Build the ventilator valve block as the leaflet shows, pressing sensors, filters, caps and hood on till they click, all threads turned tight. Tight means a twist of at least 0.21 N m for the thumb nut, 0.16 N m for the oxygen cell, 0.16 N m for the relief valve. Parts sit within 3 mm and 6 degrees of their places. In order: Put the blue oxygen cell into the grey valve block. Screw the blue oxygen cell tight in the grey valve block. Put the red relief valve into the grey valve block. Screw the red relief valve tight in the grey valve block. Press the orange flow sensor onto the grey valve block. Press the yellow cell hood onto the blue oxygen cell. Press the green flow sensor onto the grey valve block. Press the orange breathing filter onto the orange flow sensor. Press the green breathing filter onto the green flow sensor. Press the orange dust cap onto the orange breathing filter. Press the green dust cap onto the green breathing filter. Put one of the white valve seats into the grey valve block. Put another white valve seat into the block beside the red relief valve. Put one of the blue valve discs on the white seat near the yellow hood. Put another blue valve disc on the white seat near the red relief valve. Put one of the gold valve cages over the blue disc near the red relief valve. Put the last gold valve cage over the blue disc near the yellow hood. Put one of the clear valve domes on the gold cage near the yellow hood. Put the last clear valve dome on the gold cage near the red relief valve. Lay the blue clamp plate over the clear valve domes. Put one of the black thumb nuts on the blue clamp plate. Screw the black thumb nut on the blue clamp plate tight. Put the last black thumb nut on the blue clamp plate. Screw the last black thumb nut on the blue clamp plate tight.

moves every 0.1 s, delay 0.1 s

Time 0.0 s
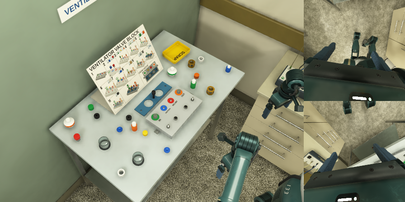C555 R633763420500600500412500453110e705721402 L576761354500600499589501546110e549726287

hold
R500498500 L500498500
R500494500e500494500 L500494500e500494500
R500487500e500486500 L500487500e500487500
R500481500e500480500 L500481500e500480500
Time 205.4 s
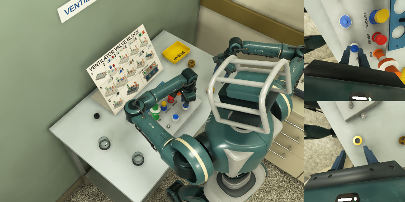C555 R585802494479597485440500580064e670741482 L537801456499600500461499592024e480750412

R487532498500501500500 L470494461499494500500
R491526496 L468501459500494499500
R494518496 L465504461500496498500
R498509498 L461504465500499498500
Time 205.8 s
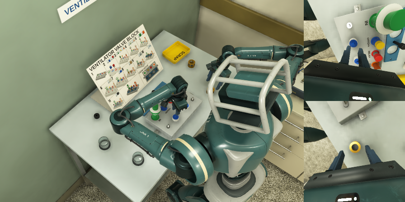C555 R582811493479597485441500581064e666744485 L526801442501600501455500589024e466750396

L457501470500501498500
L455496473
L454491475
L454488476500499500500
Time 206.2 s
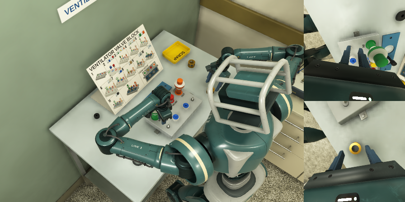C555 R582812493479597485441500581064e666744485 L507799430503600501456500590024e456749374

L455486475499497500500
L456485473499496501500
L457485473499496502500
L457485472499495502500
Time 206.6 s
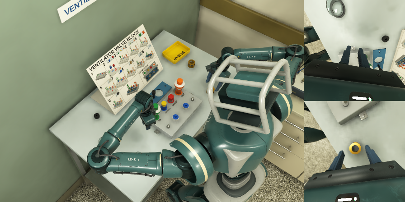C555 R582812493479597485441500581064e666744485 L489793419502600501452500588024e453746353

L459486473499495501500
L465490476499496501500
L471494480498496501500
L478499485499497501500
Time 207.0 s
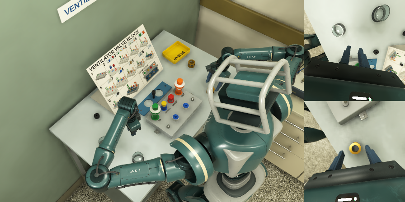C555 R582811493479597485441500581064e666744485 L473789408501600500446501584024e455744338

L485501490
L493502495
L498501499
hold
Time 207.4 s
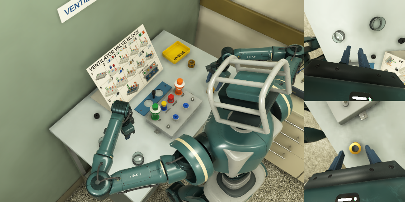C555 R582812493479597485441500581064e666744485 L470789406501600500445501584024e456744334

hold
R498508500
R497516501
R498523501
R499524500
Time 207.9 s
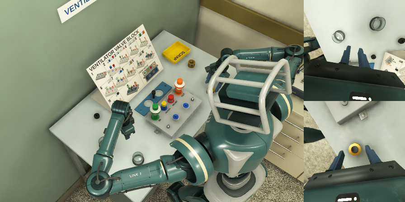C555 R581817493479597485441500581064e665745486 L470789406501600500445501584024e456744334

R500521500
R500516500e497502502
R500509500e496499502
hold
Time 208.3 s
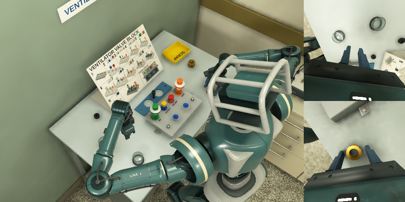C555 R581824493479597485441500581064e663746487 L470789406501600500445501584024e456744334

hold
R501500500500500500473
hold
hold
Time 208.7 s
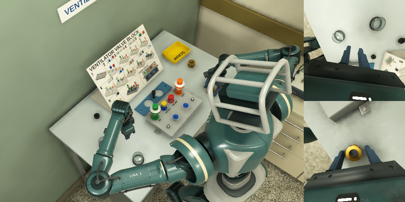C555 R581824493479597485441500581050e663746487 L470789406501600500445501584024e456744334

hold
hold
hold
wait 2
R497491498
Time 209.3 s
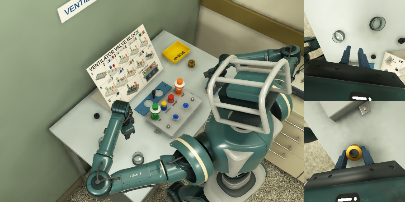C555 R581824493479597485441500581042e663746487 L470789406501600500445501584024e456744334

R494482495500501500500
R487475488499504501500
R481472479498508502500
R474470473498510503500
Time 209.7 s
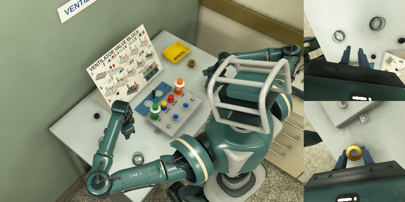C555 R577815488477596485446500584042e662744488 L470789406501600500445501584024e456744334

R469470470499511503500
R463473470499509502500
R459477470499508501500e460489517 Le499500500
R459481469500506499500
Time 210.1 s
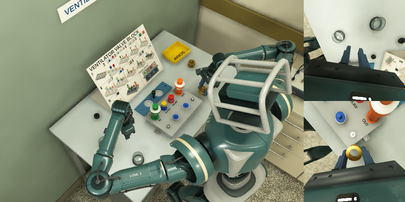C555 R560803474473595488459500591042e651741493 L470789406501600500445501584024e455744334

R462486469501505498500
R467496472501504498500
R472507477501504498500
R480513484
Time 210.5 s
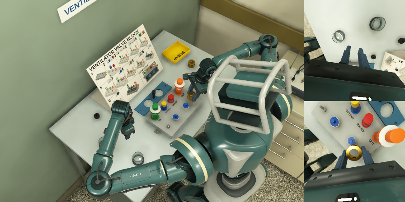C555 R547802463476597491464500593042e631739497 L470789406501600500445501584024e455744334

R486513491
R493509496
hold
hold
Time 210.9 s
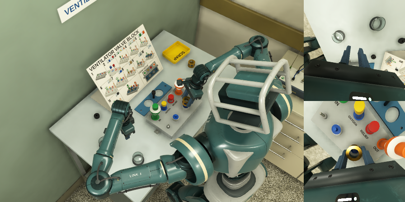C555 R544806461476597491464500593042e625741498 L470789406501600500445501584024e455744334

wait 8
R500501500
R500503500
R500505500500500499500
R500506499
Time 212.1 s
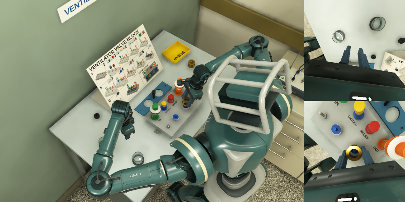C555 R544807462476597491464500593042e625741498 L470789406501600500445501584024e456744334

R501506499
R501505500
R501505500
R500505500e499499500
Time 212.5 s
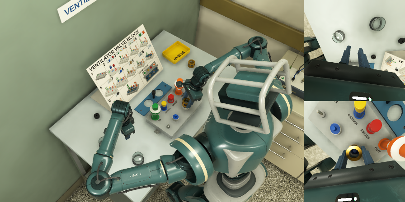C555 R544809461476597491464500593042e625743498 L470789406501600500445501584024e456744334

R500506500
R499505501
R500506500
R500505500
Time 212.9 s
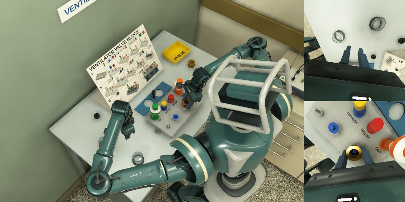C555 R544811461476597491464500593042e625743498 L470789406501600500445501584024e456744334

R500505500
R500507500
R500500500
hold
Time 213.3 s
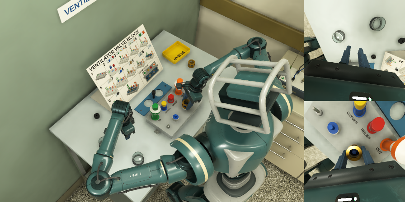C555 R545812461477597490464501593042e624743498 L470789406501600500445501584024e456744334

hold
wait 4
R500500500
R499501499
R500502499
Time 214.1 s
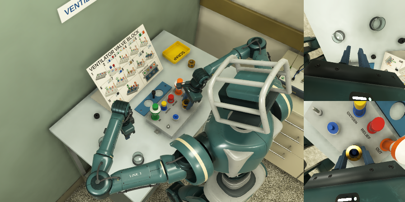C555 R544812461477597491464500593042e624743498 L470789406501600500445501584024e456744334

R501502499
R502502500
hold
R502502501
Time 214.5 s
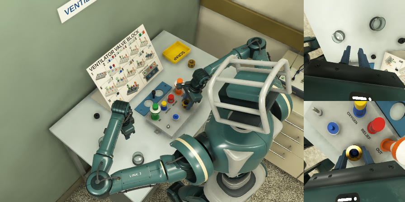C555 R544812461476597491464500593042e625744498 L470789406501600500445501584024e456744334

R501502502
R500501502
R499500501
R498500500
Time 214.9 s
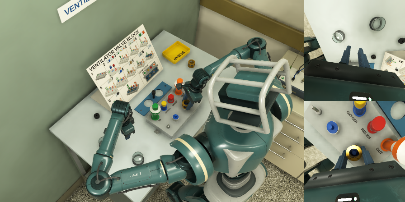C555 R545813461476597490464501593042e625744498 L470789406501600500445501584024e456744334

R498501499
R500502498
R501502498
R502501499
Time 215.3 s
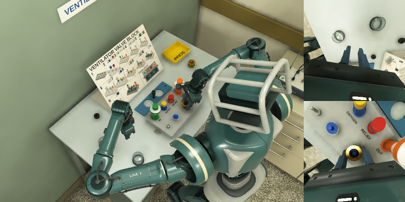C555 R544813461477597491464500593042e624744498 L470789406501600500445501584024e456744334

R503501500
R502502502
R502502502
R500502503
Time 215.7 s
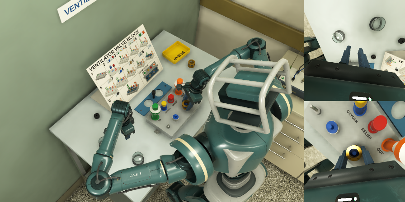C555 R545814461476597491464500593042e625745498 L470789406501600500445501584024e455744334

R499502502
R499502501
R499502500
R500502500
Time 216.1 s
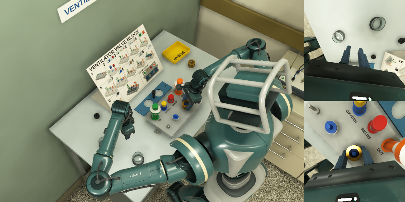C555 R544815461477597490464500593042e624745498 L470789406501600500445501584024e456744334

R501502499
hold
hold
hold
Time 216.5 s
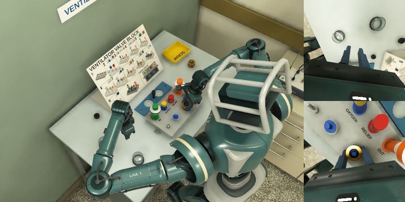C555 R545815461477597491464500593042e624745498 L470789406501600500445501584024e456744334

R500500500500500500512
hold
hold
hold
R500494500
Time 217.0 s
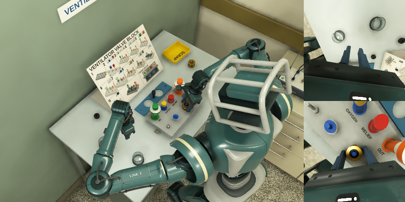C555 R545815461477597491464500593054e624745498 L470789406501600500445501584024e456744334

R500484500
R506478504500500500510
R518480511
R526484523500498498500
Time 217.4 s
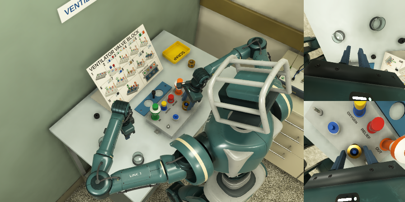C555 R548808463476597491464500593064e629742498 L470789406501600500445501584024e456744334

R527489537501497496500
R521493548502498495500
R512498554502501496500
R506501556501505497500e508496498
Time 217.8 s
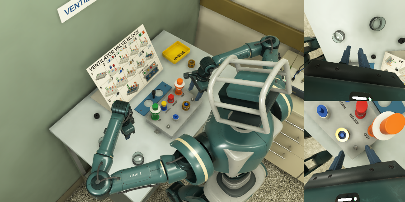C555 R556805481482598492462500593064e640740496 L470789406501600500445501584024e456744334

R504504557500511499500 Le500500500
R504504556500515501500
R506504556500517502500
R509504556500518502500
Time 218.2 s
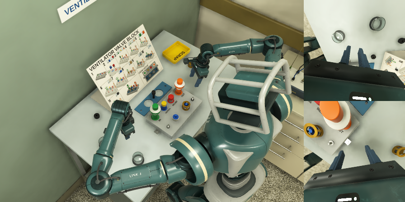C555 R558806502481598495477501597064e642740496 L470789406501600500445501584024e456744334

R509501556500517503500
R509500555500515503500
R508501555500514502500
R505504551501513502500
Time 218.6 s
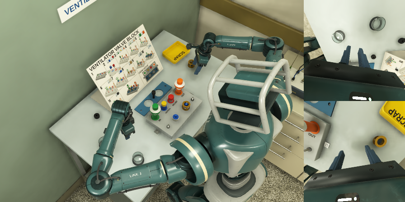C555 R561807526477597499501501600064e642742496 L470789406501600500445501584024e456744334

R501507544501511502500
R496509533501508502500
R491512521501505501500
R491510510
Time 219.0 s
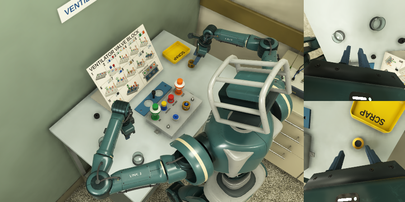C555 R561811543474597503515501599064e635745497 L470789406501600500445501584024e456744334

R495505504
hold
R500500500500500500500
hold
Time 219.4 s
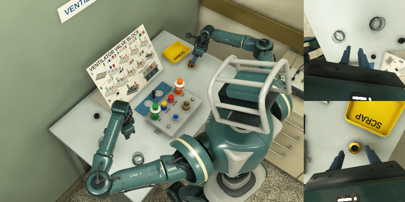C555 R559812544474597504516500599064e633745497 L470789406501600500445501584024e456744334

hold
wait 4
R499508500
R497516500
R498523500
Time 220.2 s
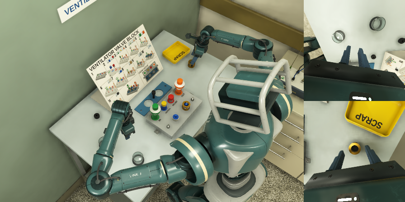C555 R559815544474597504516500599064e632747497 L470789406501600500445501584024e456744334

R499524501
R500521500
R500515500
R501508500
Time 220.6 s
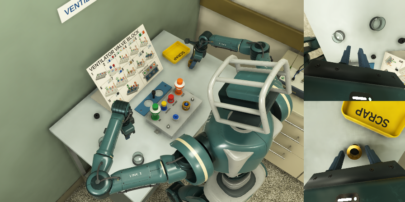C555 R559823544474597504516501599064e630751497 L470789406501600500445501584024e456744334

R500503500
hold
R500500500500500499474
hold
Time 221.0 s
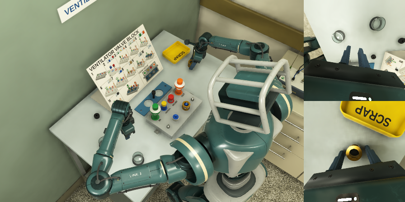C555 R559824544475597504516500599060e630751497 L470789406501600500445501584024e456744334

hold
hold
hold
hold
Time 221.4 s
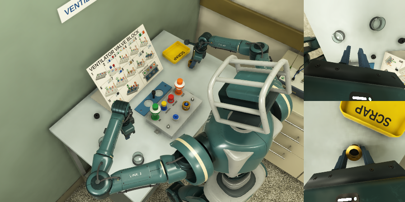C555 R559824544475597504516500599041e630751497 L470789406501600500445501584024e456744334

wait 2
R501489499
R502478497
R505471487501497500500
R507471475500494500500
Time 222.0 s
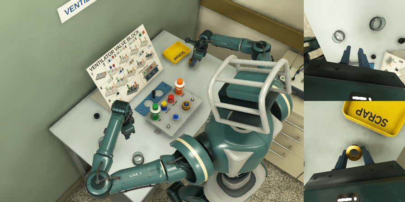C555 R560816540475597504513499599041e634747497 L470789406501600500445501584024e456744334

R509476461500491500500
R507483450500489500500e530488494
R505489443500488499500e526491494
R501493442499489499500e518494495
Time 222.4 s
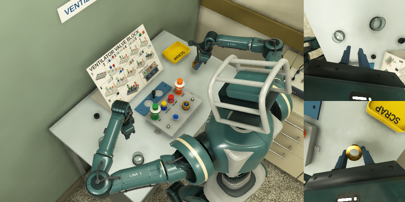C555 R563809520475597501498499600041e646742495 L470789406501600500445501584024e456743334

R497495442499491499500e511495496
R493494443500492500500
R489493444500493500500
R486491446499495500500
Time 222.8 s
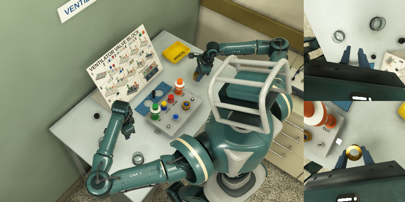C555 R560806499475597498488499599041e648741494 L470789406501600500445501584024e456744334

R482490446499497500500
R479490447
R476489448e466491507
R474488449
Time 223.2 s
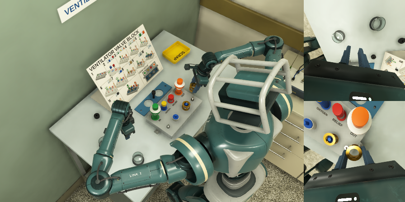C555 R552802477476597497485499599041e638739496 L470789406501600500445501584024e456744334

R474487450500501501500
R474488451
R472491452500502501500
R471496454499503501500
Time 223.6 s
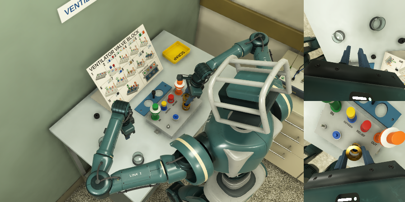C555 R540797454475597498488499599041e618736497 L470789406501600500445501584024e456744334

R473507464e454499493
R476517475499502501500e462506492
R482522486500501501500
R488520494
